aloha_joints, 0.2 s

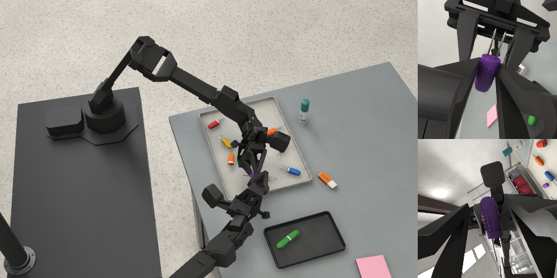R joints 45 22 96 154 27 128, 476 6 205, 55 83 -8, -27 9 -96, 38. L joints 31 33 81 103 66 -11, 466 17 206, -6 -100 1, -29 1 -96, 17. Camera 262 -794 1433, 6 61 -79, 99 -16 -4
[0.539, 0.580, 1.419, 1.796, 1.145, -0.186, 0.26, 0.789, 0.391, 1.683, 2.692, 0.467, 2.242, 0.58]

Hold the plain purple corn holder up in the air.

[0.538, 0.580, 1.418, 1.796, 1.145, -0.185, 0.19, 0.790, 0.394, 1.676, 2.687, 0.458, 2.246, 0.21]
